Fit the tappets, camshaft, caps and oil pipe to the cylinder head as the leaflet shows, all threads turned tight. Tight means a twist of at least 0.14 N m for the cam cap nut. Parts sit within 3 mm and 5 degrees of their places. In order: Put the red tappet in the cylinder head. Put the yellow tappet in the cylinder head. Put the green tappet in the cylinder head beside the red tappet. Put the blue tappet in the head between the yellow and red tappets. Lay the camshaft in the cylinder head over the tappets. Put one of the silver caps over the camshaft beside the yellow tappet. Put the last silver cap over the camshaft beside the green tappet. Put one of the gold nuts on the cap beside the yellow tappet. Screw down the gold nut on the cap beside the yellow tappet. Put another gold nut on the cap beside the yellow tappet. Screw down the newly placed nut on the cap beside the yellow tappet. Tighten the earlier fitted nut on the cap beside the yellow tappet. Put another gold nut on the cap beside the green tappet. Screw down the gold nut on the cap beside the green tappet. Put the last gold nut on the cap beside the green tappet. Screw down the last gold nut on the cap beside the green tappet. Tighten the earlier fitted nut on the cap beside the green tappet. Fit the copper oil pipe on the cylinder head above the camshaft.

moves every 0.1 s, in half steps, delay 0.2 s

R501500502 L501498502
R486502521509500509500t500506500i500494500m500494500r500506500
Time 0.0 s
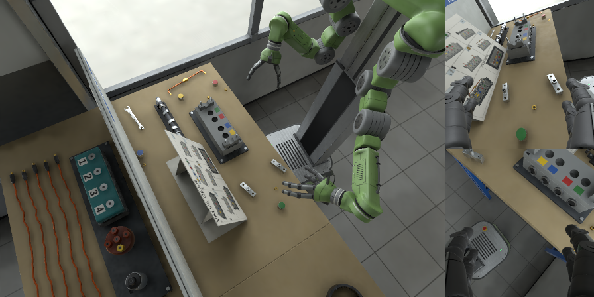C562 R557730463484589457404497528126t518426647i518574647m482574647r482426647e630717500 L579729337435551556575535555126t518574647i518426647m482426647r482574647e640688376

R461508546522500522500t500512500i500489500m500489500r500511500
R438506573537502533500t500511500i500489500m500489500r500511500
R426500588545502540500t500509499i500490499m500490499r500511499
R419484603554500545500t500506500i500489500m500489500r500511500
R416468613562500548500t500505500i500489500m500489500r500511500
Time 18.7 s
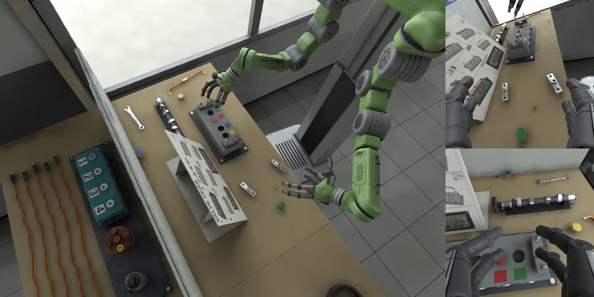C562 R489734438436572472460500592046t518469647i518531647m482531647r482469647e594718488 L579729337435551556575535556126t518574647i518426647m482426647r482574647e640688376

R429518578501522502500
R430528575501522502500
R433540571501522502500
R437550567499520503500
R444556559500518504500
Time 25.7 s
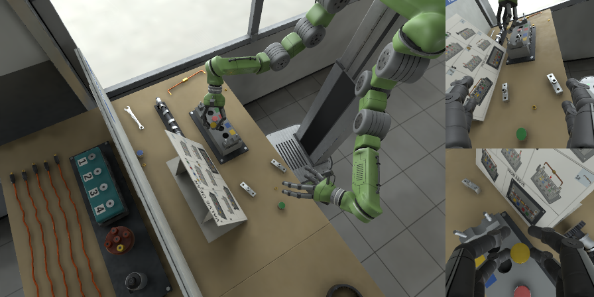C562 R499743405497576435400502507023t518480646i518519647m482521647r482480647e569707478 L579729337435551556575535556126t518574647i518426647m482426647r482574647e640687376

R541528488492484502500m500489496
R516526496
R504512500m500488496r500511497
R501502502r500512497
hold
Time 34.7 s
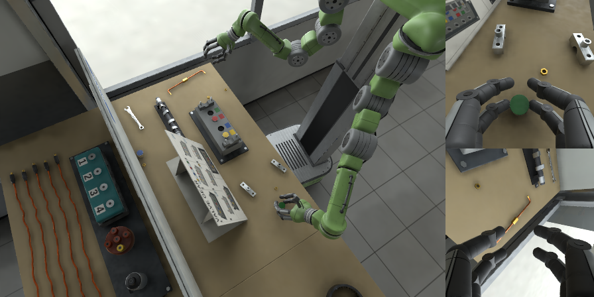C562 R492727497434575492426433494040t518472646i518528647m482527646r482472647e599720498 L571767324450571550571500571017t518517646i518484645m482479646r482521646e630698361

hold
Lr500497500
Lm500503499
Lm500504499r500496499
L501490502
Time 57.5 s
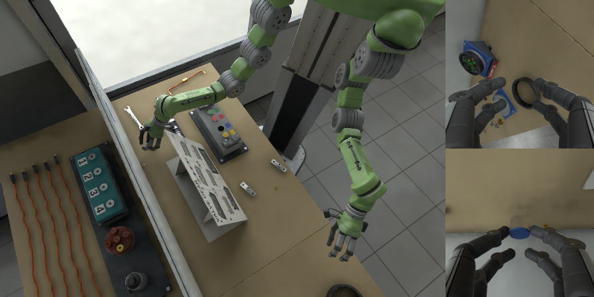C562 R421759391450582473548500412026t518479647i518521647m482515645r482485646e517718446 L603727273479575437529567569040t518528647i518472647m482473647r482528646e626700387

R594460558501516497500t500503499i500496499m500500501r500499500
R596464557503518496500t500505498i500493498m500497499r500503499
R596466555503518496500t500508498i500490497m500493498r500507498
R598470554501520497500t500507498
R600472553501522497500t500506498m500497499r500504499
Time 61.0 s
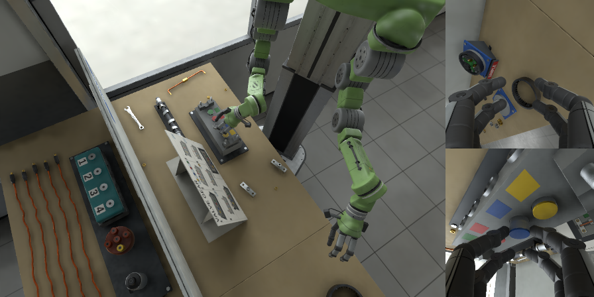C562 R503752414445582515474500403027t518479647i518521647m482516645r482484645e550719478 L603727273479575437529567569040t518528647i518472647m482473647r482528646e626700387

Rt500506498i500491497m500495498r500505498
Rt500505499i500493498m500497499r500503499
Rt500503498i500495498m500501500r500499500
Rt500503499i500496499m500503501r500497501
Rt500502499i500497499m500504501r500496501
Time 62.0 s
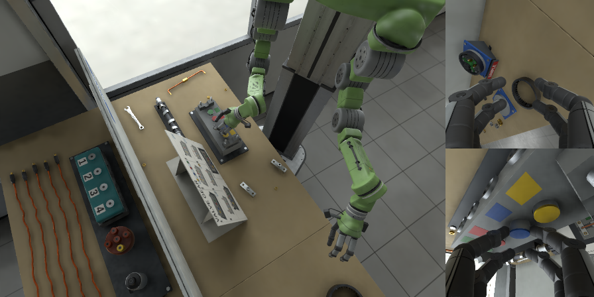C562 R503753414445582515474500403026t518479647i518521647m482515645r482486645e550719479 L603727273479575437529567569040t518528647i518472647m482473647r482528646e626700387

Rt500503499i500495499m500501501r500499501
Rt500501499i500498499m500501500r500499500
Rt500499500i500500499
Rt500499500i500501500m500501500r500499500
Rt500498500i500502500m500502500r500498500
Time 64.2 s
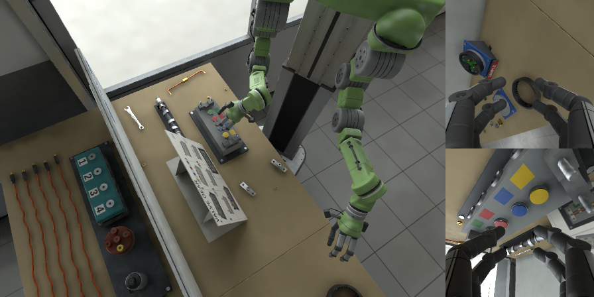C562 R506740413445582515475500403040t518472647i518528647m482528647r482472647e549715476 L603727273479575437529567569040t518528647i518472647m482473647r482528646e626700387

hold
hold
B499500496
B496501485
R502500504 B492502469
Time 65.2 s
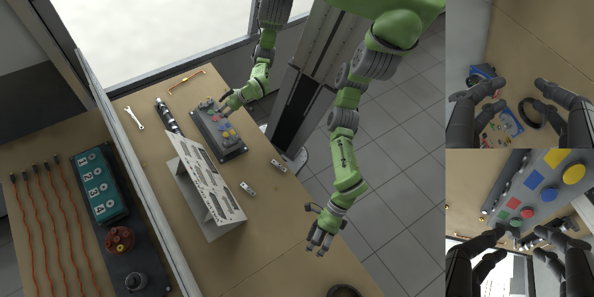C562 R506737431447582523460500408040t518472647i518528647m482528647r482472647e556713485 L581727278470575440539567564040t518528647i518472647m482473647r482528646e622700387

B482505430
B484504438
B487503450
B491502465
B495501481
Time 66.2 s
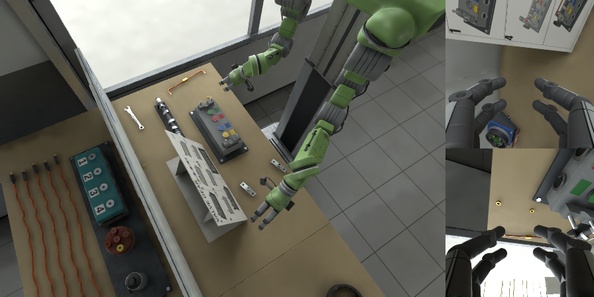C562 R513736466456582537435500424040t518472647i518528647m482528647r482472647e578713504 L540727298454575452556567549040t518528647i518472647m482473647r482528646e610700391

R501498502
R485490492494502501500t500498500i500502500m500502500r500498500
R463484480486502503500e486502471
R437482467477504503500e477500458
R418486456470504504500e466502450
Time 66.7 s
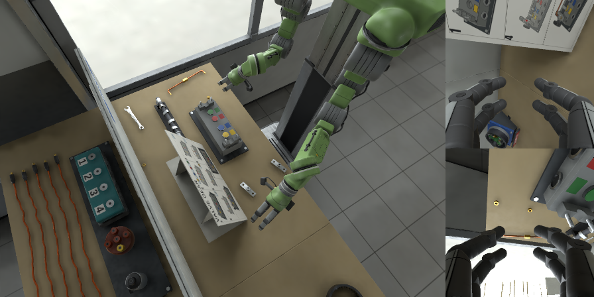C562 R511735464456583535435498424042t518471647i518529647m482528647r482471647e577713503 L541727298454574452556567549040t518528647i518472647m482473647r482528646e610700391

R404490451464506504500
R401496449461506506500
R400500447460506504500
R401508449460506504500
R401514449459506503500
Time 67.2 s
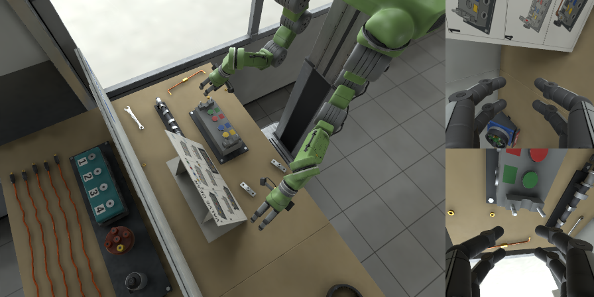C562 R489734451456589513431476432044t518470647i518530647m482530647r482470647e568714490 L540727298454575452556567549040t518528647i518472647m482473647r482528646e610700391

R403522448461506502500
R405532449461508502500
R412544452462506501500
R425558461469504500500
R440568469478504500500
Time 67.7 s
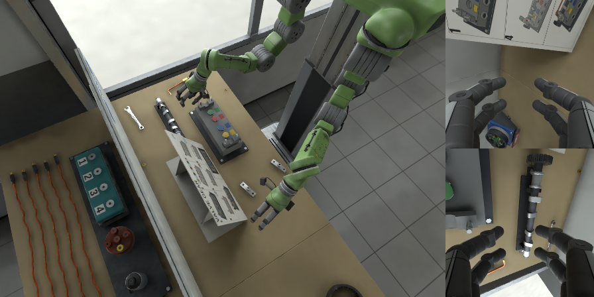C562 R461741435456588483427454450044t518470647i518530647m482530647r482470647e551714482 L540727298454575452556567549040t518528647i518472647m482473647r482528646e610700391

R460562478486502503500
R477546485492500502500
R490526494
hold
hold
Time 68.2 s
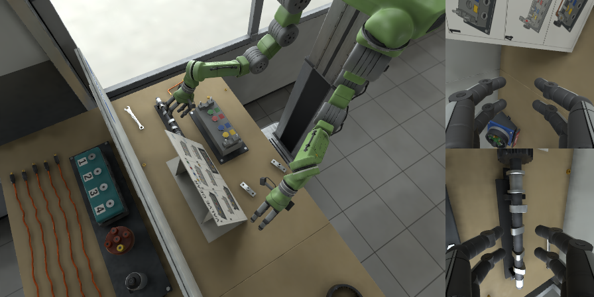C562 R451753429456586474426449457044t518470647i518530647m482530647r482470647e546715481 L540727298454575452556567549040t518528647i518472647m482473647r482528646e610700391

hold
R494518496
R485538492499502503500
R479552488
R479552488499500503500
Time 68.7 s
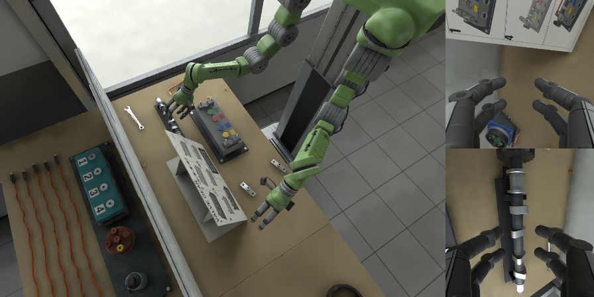C562 R450757429455586474426448457044t518470647i518530647m482530647r482470647e545715480 L541727298454574452556567549040t518528647i518472647m482473647r482528646e610700391

R482540491
R488526495
R495512498
hold
hold
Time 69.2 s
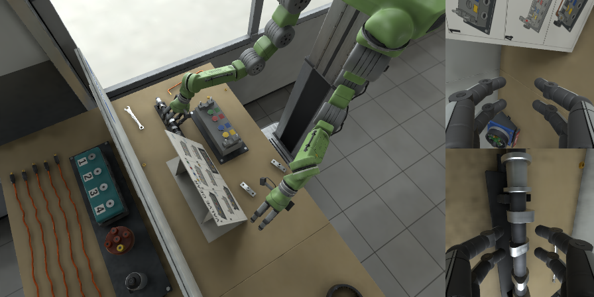C562 R445767426454585474426447458044t518470647i518530647m482530647r482470647e542716478 L540727298454575452556567549040t518528647i518472647m482473647r482528646e610700391

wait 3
Rt500506500i500494500m500494500r500506500
Rt500512500i500488500m500489500r500511500
Rt500513500i500487500m500488500r500512500
Rt500511500i500488500m500488500r500512500
Rt500507498i500490497m500490497r500509497
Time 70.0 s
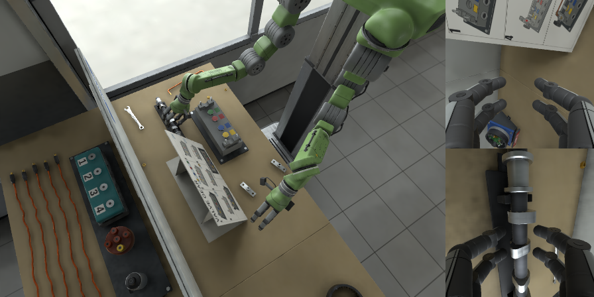C562 R445767426454585474426447458034t518476647i518525647m482525647r482475647e542716478 L540727298454575452556567549040t518528647i518472647m482473647r482528646e610700391

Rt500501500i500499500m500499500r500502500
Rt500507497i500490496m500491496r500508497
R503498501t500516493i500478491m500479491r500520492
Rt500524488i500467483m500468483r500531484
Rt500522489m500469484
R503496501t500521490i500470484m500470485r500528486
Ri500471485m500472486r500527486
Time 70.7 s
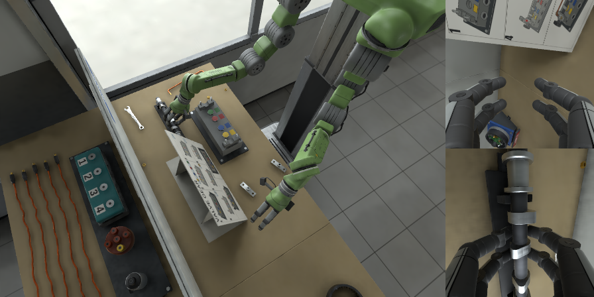C562 R444768426454585474426447458014t518486646i518515646m482516646r482486646e542716478 L540727298454575452556567549040t518528647i518472647m482473647r482528646e610700391

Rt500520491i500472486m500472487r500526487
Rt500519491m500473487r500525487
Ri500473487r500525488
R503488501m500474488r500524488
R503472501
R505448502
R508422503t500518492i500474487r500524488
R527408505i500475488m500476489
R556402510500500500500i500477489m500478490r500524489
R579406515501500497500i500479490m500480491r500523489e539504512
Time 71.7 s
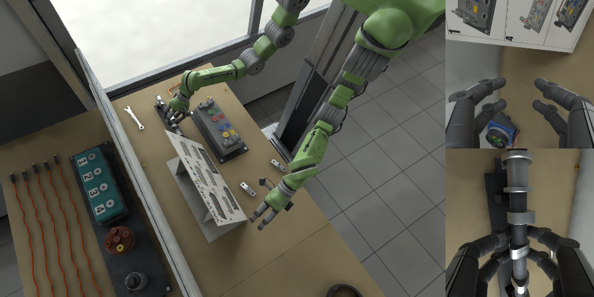C562 R445761426455585474426448457013t518485647i518514646m482514646r482485646e542715478 L540727298454575452556566549040t518528647i518472647m482473647r482528646e610700391

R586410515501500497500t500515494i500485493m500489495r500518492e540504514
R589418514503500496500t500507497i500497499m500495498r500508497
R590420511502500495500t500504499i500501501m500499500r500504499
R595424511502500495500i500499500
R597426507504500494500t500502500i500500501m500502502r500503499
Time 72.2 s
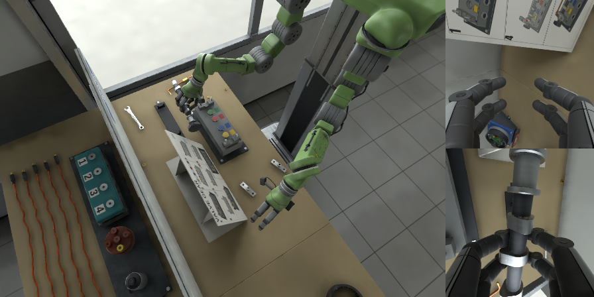C562 R463740429455586475426449457000t518492644i518504643m482504643r482492644e553715482 L540727298454575452556567549040t518528647i518472647m482473647r482528646e610700391

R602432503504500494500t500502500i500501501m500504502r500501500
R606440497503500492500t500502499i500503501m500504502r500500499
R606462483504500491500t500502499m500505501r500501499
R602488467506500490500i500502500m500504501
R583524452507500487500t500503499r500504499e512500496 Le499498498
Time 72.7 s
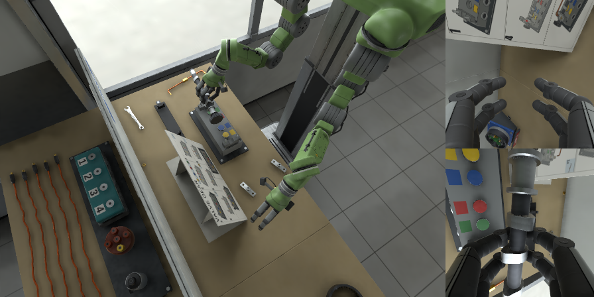C562 R488724431459588477424453456005t518487647i518509646m482508645r482487647e563712487 L540727298454575452556567549040t518528647i518472647m482473647r482528646e610700391

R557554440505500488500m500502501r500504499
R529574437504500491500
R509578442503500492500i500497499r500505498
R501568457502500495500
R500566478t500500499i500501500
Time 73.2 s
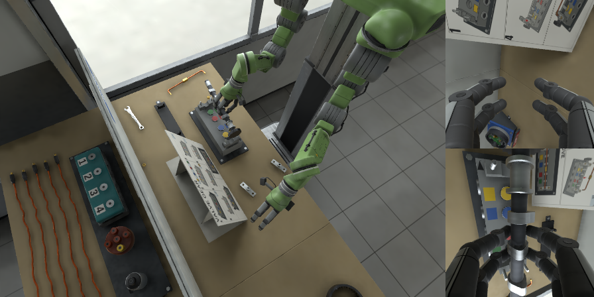C562 R506733419466592482420462454017t519482649i518515647m482514647r482481649e566712486 L540727298454575452556567549040t518528647i518472647m482473647r482528646e610700391

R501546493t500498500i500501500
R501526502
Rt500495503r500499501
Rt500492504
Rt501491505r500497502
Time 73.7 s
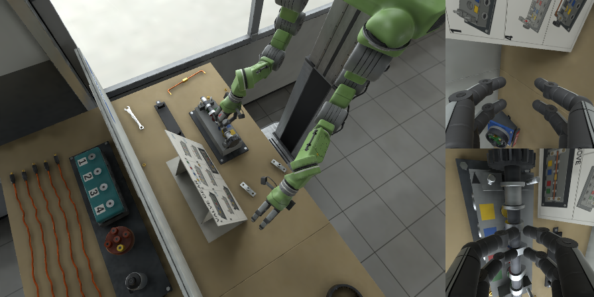C562 R507744412468593482419463454004t518493643i518513646m482513647r482489645e565714483 L541726299454574452556567549040t518528647i518472647m482473647r482528646e610700391

R494512501504500496500t501483505i500506500m500506500r500489502
R491500504506500490500t501475504i500512500m500512500r500482501
R487494506511500481500t500466503i500517500m500517500r500474500
R485494505513500473500t500481500m500513500r500484500
R487494504517500467500t500498499r500495500
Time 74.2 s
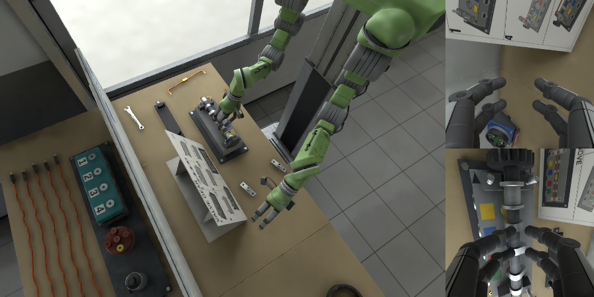C562 R506744413471594483418467453020t519481647i518517646m482517647r482481647e564714482 L541727298454574452556567549040t518528647i518472647m482473647r482528646e610700391

R487496506516500465500t500507499i500503500r500502500
R486496507516498465500t500507499r500504500
R483498506516498465500
R483498506516498465500t500502500e442432460 Le499502498
R485498505516500465500
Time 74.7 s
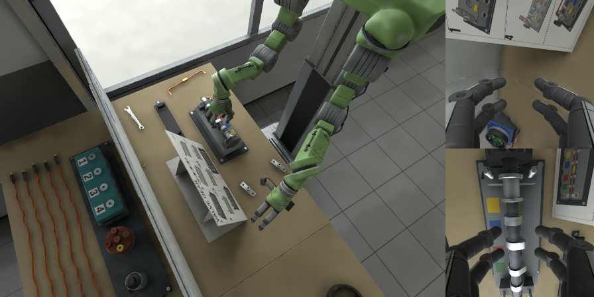C562 R503743414499600497413497450046t519468647i518530646m482530647r482469647e552703471 L541727298454574452556567549040t518528647i518472647m482473647r482528646e610700391

R487500504515500468500
R490504507513498471500
R494500505508500480500
R500498504504500491500
hold
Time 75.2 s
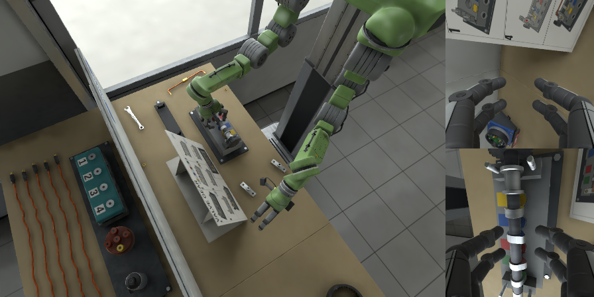C562 R500743415528595511418530451044t519470646i518530646m482530647r482470647e538687461 L540727298454575452556567549040t518528647i518472647m482473647r482528646e610700391

hold
hold
R504512504499500503500
R510526506
R515532508497502504500
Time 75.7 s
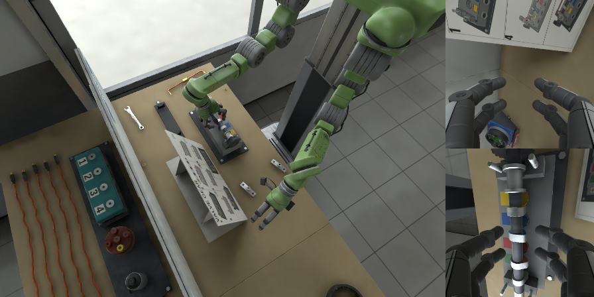C562 R500743415532594513419534452044t519470646i518530646m482530647r482470647e536685460 L541727298454574452556567549040t518528647i518472647m482473647r482528646e610700391

R513526507
R510518506
hold
hold
hold
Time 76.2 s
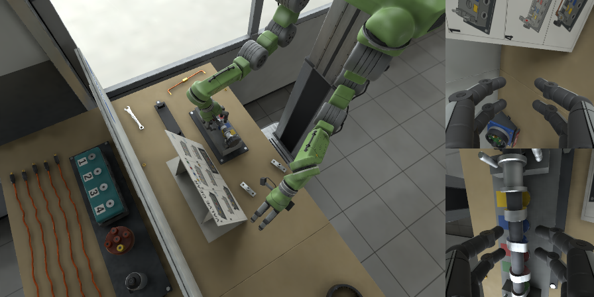C562 R502750416530595512418532452044t519470646i518530646m482530647r482470647e539691462 L541727298454574452556567549040t518528647i518472647m482473647r482528646e610700391

hold
R506502504498500505500
R510504506495498507500
R510502506
hold
hold
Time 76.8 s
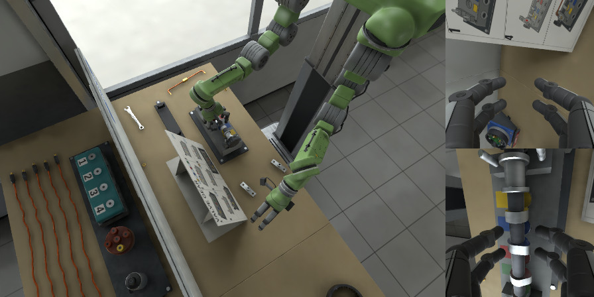C562 R503750417527596510418528451044t519470646i518530646m482530647r482470647e542693464 L541727298454575452556567549040t518528647i518472647m482473647r482528646e610700391

hold
hold
hold
Rt500505500i500495500m500494500r500506500
Rt500511500i500489500m500489500r500511500
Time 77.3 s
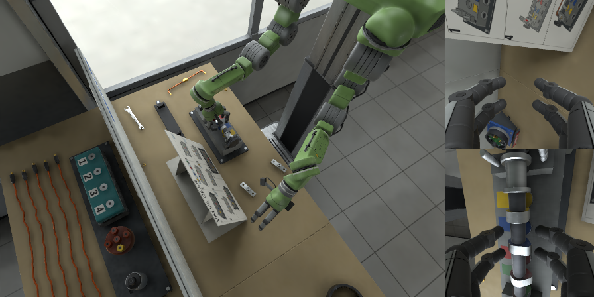C562 R503750416527596510418528451044t519470646i518530646m482530647r482470647e542693464 L540727298454575452556567550040t518528647i518472647m482473647r482528646e610700391

Rt500512500i500489500m500488500r500512500
Rt500512500i500488500m500488500r500512500
Rt500503500i500498500m500498500r500502500
Rt500507497i500490496m500489496r500511496
Rt500516492i500478489m500477488r500524488
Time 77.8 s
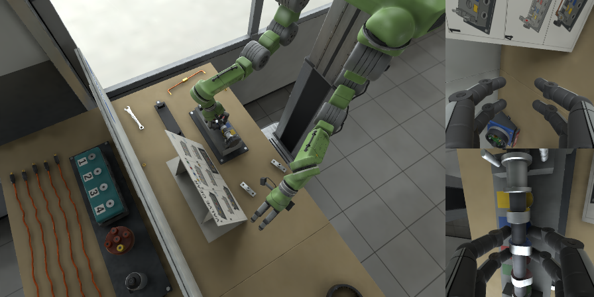C562 R503750417527596510418528451019t519482647i518518647m482517647r482482647e542693464 L541727298454575452556567549040t518528647i518472647m482473647r482528646e610700391

Rt500524487i500467481m500466480r500535480
Ri500469483m500468482r500533481
Ri500470484m500469483r500532482
hold
hold
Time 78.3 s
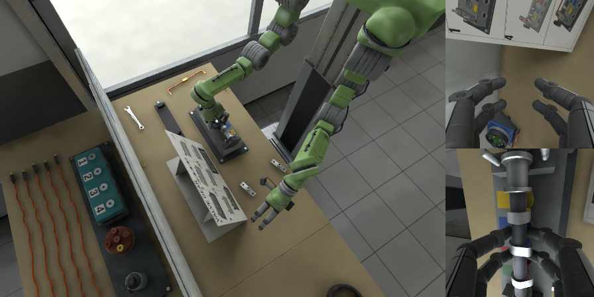C562 R503751417527596510418528450014t519485645i518515644m482515645r482485645e542694464 L541727298454575452556567549040t518528647i518472647m482473647r482528646e610700391

R500482500502500504500e502480499 Le499502498
R503470501502502508500
R504470498499502512500
R504472500495500513500
R506476499494500514500
R505480497492500515500
R506488499492500515500
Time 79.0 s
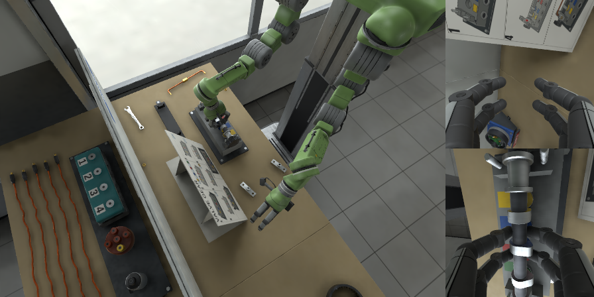C562 R504747416519598509416521451014t519485645i518515645m482515645r482485645e546692467 L540727298454575452556566550040t518528647i518472647m482473647r482528646e610701391

R504488498492500515500
R504488498494500514500
R506486499494500514500
R508488498492500515500
R506488499492500515500
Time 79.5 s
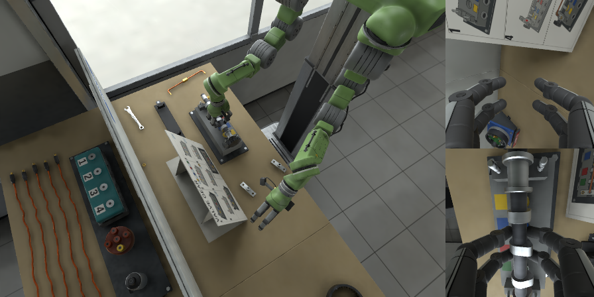C562 R504746415507600503414508450014t519485645i518515645m482515645r482485645e551696470 L540727298454575452556566550040t518528647i518472647m482473647r482528646e610701391

R504490500493500513500
R505490502495500512500
R505492502496500509500
R504492500496500509500
R504494500496500509500
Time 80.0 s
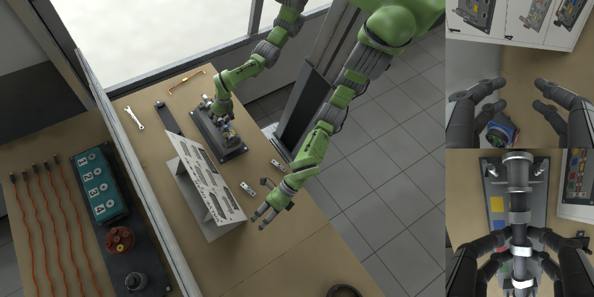C562 R505745414495600497414494450014t519485645i518515645m482515645r482485645e556700474 L541727298454575452556567549040t518528647i518472647m482473647r482528646e610701391

R504494500494500510500
R505492502494500510500
R505492502495500507500
R505492502495500507500
R505494502496500509500
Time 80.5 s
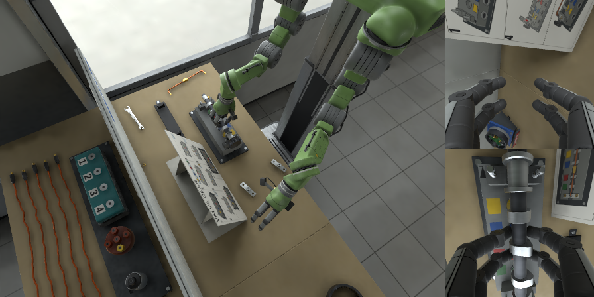C562 R505745414487599493414485450014t519485645i518515645m482515645r482485645e559703478 L540727298454575452556566550040t518528647i518472647m482473647r482528646e610701391

R504494500494500510500
R504494500494500510500
R505494502496500509500
R505492502496500509500
R504492500495500507500
